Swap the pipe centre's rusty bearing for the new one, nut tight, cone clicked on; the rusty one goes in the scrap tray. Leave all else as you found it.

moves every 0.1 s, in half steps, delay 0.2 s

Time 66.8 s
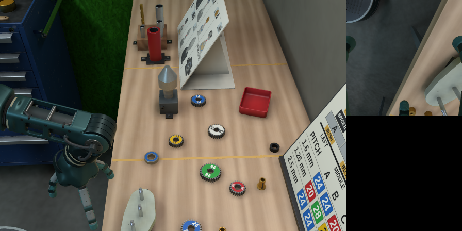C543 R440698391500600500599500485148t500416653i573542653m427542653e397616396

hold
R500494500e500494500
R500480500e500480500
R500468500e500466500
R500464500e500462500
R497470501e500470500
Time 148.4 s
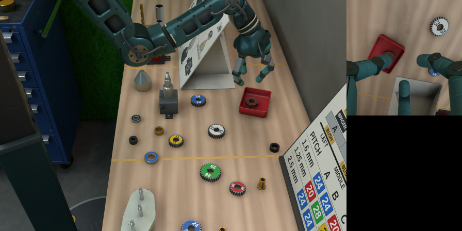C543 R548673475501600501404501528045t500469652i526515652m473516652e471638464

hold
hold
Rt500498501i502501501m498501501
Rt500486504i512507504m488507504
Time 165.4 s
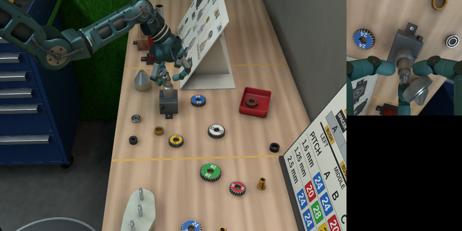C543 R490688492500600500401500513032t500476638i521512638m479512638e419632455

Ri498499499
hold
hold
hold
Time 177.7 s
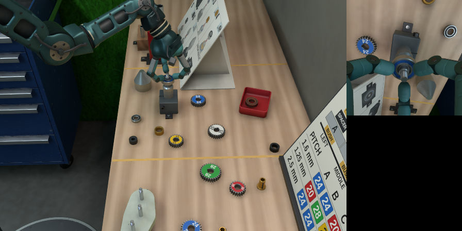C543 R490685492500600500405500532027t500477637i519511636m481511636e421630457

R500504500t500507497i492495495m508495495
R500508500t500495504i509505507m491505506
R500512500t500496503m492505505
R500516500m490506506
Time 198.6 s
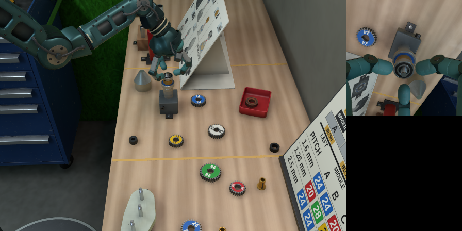C543 R490682492500600500401500513034t500475636i522513636m478513636e420632455

Rt500503500i496497500m504498500
Rt500503500i496497500m504498500
Rt500499500i499500500m501500500
Rt500505497i492495495m508495495
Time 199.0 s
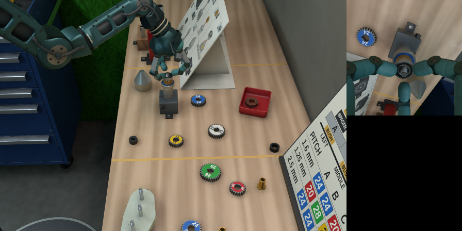C543 R490682492500600500401500513024t500480636i518510636m482510636e420632455

Rt500501500i499499500m502499500
Rt500505497i493496496m506496496
Rt500509494i488493491m512493492
R500504500t500499501i502501502m498501502
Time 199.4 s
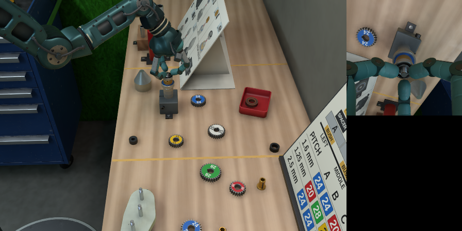C543 R490682492500600500401500513015t500483635i513508635m487508634e420632455

R500510500
R500514500
R498524499500500500500i507504505m493504505
R498532499i508505507m497501502
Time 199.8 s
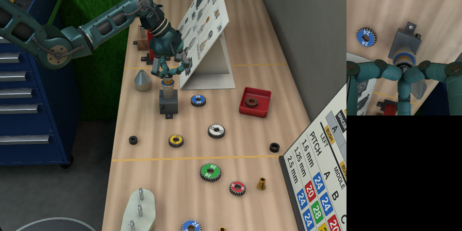C543 R490683492500600500401500513010t500484635i509505631m488507634e420632455

R500536500i510505510
R500540500i511506512
R500546500i512507515
R498546499t500499501i514508516
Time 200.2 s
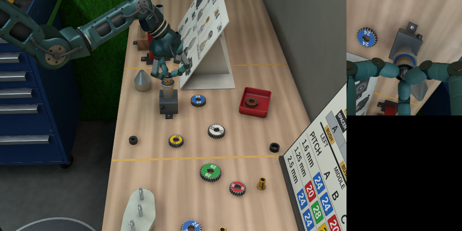C543 R490684492502600501401502513013t500483636i510506627m486508635e420631455

Rt500500501i512507514m499500501
Rt500503499i504503509m504498498
Rt500506497i500500506m508495495
Rt500507496i498499505m510494494
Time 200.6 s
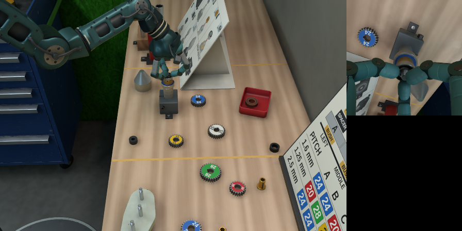C543 R490684492502600501401502513013t500484635i510506626m486508634e420632455

R500534500t500502500i500500508m504498499
R500526500t500495503i506503511m497502503
R500514500t500490505i509505512m492504505
R500504500t500490505i510506513m491505505
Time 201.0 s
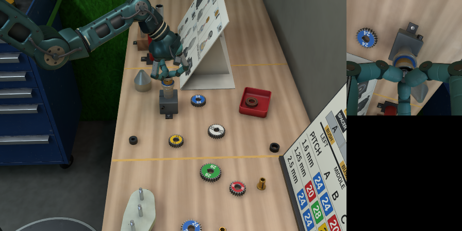C543 R490685492502600501401502513006t500489631i509505624m490506631e420632455

R500498500t500491504i513507514m491505505
R498498499t500494503i514508515m496503503
R497502498t500499501i514508513m499500501
Ri504502503
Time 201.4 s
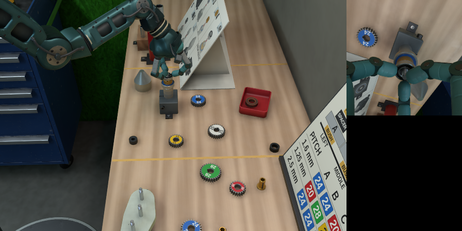C543 R490684492500600500401500513025t500478637i516509634m481511636e420632455

Rt500502499
Ri496498496
Rt500504499i494496497m503498499
Rt500503498i493496495m504497497
